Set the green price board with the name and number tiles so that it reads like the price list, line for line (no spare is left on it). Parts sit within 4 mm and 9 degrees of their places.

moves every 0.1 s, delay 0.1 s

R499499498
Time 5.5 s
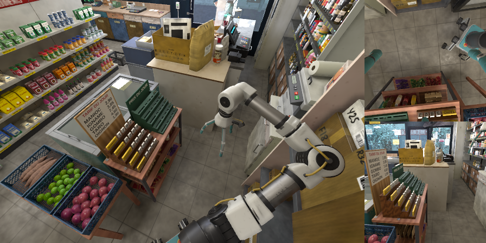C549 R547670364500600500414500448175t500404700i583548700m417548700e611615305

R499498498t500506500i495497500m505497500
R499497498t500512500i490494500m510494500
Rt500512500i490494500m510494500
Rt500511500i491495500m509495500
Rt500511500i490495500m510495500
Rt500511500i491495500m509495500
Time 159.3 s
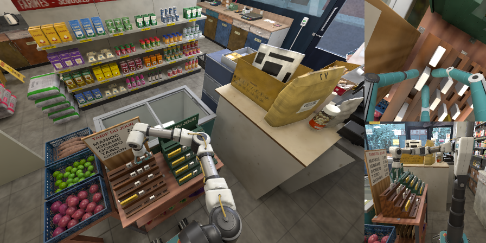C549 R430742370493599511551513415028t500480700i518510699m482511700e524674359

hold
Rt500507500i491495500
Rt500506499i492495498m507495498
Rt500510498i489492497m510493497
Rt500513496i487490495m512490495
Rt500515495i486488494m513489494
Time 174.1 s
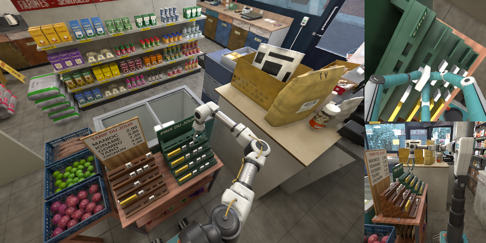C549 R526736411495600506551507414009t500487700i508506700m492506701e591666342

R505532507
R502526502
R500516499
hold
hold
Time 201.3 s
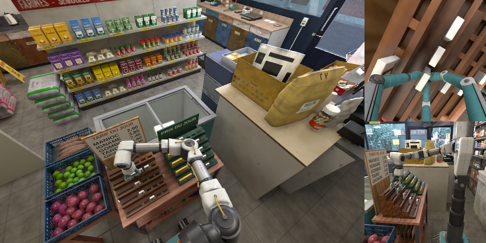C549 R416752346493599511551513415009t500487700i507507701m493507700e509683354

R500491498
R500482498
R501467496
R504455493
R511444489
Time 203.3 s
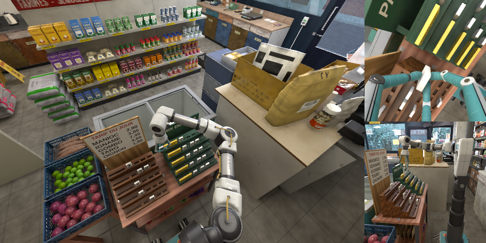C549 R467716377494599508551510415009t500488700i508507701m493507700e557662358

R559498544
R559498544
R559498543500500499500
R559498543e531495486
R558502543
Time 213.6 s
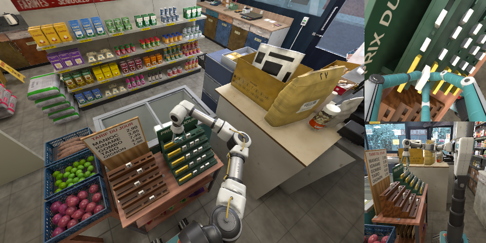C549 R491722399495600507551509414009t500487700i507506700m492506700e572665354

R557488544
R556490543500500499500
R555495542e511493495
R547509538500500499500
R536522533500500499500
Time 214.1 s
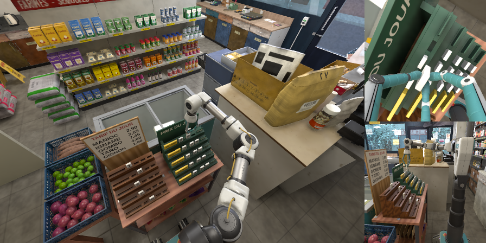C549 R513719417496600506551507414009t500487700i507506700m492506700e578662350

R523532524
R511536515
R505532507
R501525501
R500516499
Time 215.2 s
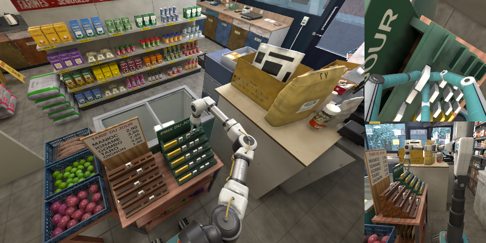C549 R521735425496600506551507414009t500487700i507506700m492506700e578666350

R500505498499500502500
R500506498
R500505498
R500503498
R500503498
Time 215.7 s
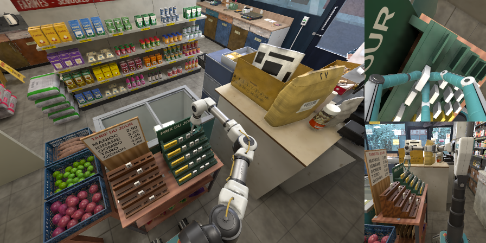C549 R521737425495600504551507414009t500487700i507506700m492506700e579667350

R500505498
R500507498
R499507498
R499507498
hold
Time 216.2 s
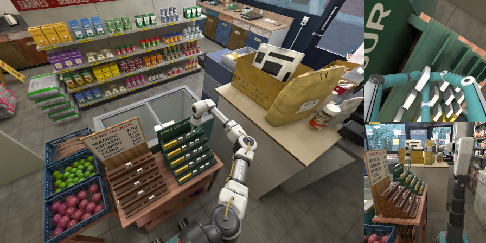C549 R521740425495600504551507414009t500487700i507506700m492506700e579668350

hold
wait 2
Rt500501500i500499500m500499500
Rt500500501i500500501m500500501
Rt500499500i501500500m499500500
Rt500499499i501500499m499500499
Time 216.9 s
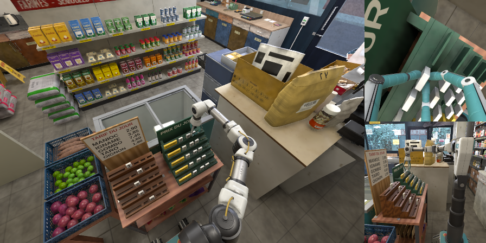C549 R521741425494600505551507414012t500485701i508507701m491507701e579669350

Rt500499499i502500499m498500499
Rt500498500i502501500m498501500
Rt500493500i509504500m492504500
R500497498
R500488498t500498499m495502499
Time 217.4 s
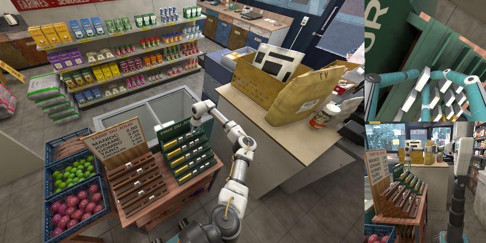C549 R521741425495600505551507414025t500479700i514510700m485510700e579669350

R500476498i502500500
R501460495t500502500
R504449490t500501500
R511444479
R518445468
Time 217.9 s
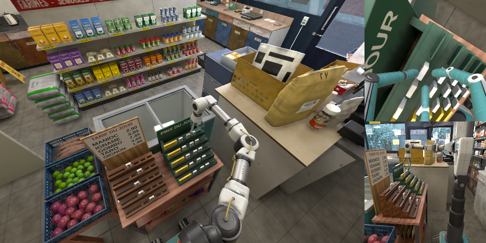C549 R522729423494600505551507414029t500479700i518510700m482511700e580666349

R524452459
R525460455
R524469457
R520476462
R517482469
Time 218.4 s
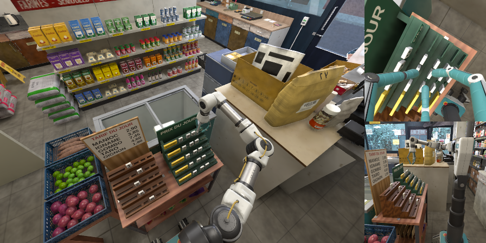C549 R531713409494600505551508414029t500479699i518510700m482511700e592660342

R512486476
R508491484
hold
hold
hold
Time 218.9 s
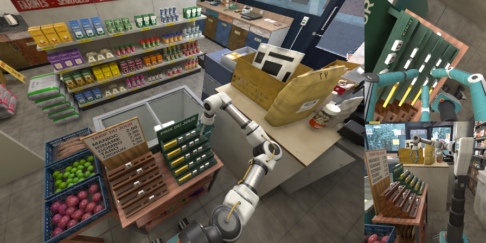C549 R535709402495600505551507414029t500479699i518510700m482511700e599659336

hold
hold
R499498498
hold
hold
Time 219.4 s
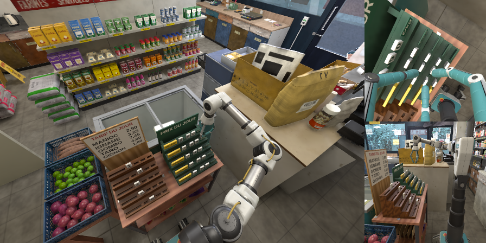C549 R535709402495600505551507414029t500479699i518510700m482511700e599659336

R499498498
hold
hold
hold
hold
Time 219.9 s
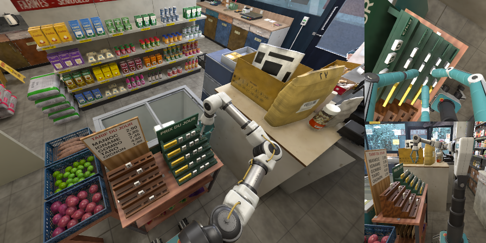C549 R535709401495600505551507414029t500479699i518510700m482511700e599659336

done
